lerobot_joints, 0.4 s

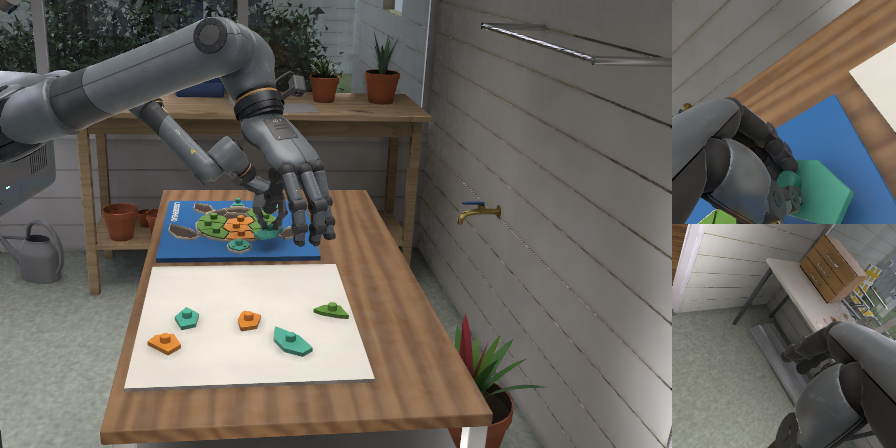R joints 92 60 -57 38 -123 85 -141, 739 -431 1230, 0 0 -100, 69 -72 0, 96, tips 17 -13 122, 29 106 123, 6 107 125, -18 107 121. L joints 14 92 -46 111 33 -42 82, 542 461 878, 2 1 -100, -92 -40 -2, 11, tips 17 -33 123, 25 -62 124, 6 -61 124, -13 -42 57. Torso joints 678. Base. Camera 871 -1325 1560, -8 93 -35, 99 10 4
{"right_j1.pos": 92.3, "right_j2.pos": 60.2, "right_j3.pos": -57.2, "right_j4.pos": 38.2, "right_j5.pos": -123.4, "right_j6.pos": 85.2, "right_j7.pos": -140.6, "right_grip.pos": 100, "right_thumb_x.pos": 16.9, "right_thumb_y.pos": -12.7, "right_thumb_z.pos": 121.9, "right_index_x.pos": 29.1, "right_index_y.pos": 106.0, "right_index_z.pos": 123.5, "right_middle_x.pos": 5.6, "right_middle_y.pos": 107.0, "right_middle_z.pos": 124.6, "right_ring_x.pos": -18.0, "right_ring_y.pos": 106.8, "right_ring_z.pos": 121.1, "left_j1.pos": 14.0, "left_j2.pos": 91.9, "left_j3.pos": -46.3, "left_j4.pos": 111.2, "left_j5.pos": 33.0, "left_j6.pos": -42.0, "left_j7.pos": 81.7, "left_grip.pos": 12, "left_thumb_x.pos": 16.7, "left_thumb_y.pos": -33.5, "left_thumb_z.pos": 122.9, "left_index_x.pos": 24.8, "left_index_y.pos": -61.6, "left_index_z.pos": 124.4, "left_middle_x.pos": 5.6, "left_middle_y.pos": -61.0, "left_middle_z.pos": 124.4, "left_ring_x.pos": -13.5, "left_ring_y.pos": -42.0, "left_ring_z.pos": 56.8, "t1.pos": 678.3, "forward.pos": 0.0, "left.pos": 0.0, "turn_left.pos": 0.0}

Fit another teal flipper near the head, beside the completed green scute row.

{"right_j1.pos": 92.3, "right_j2.pos": 60.2, "right_j3.pos": -57.2, "right_j4.pos": 38.2, "right_j5.pos": -123.4, "right_j6.pos": 85.3, "right_j7.pos": -140.6, "right_grip.pos": 100, "right_thumb_x.pos": 16.8, "right_thumb_y.pos": -12.7, "right_thumb_z.pos": 121.9, "right_index_x.pos": 29.1, "right_index_y.pos": 105.9, "right_index_z.pos": 123.5, "right_middle_x.pos": 5.6, "right_middle_y.pos": 107.0, "right_middle_z.pos": 124.6, "right_ring_x.pos": -18.0, "right_ring_y.pos": 106.8, "right_ring_z.pos": 121.1, "left_j1.pos": 20.8, "left_j2.pos": 87.5, "left_j3.pos": -49.2, "left_j4.pos": 92.9, "left_j5.pos": 47.8, "left_j6.pos": -32.4, "left_j7.pos": 60.4, "left_grip.pos": 0, "left_thumb_x.pos": 18.2, "left_thumb_y.pos": -49.6, "left_thumb_z.pos": 117.7, "left_index_x.pos": 23.9, "left_index_y.pos": -53.2, "left_index_z.pos": 121.8, "left_middle_x.pos": 5.6, "left_middle_y.pos": -52.4, "left_middle_z.pos": 120.8, "left_ring_x.pos": -13.3, "left_ring_y.pos": -41.2, "left_ring_z.pos": 57.5, "t1.pos": 678.3, "forward.pos": 0.0, "left.pos": 0.0, "turn_left.pos": 0.0}
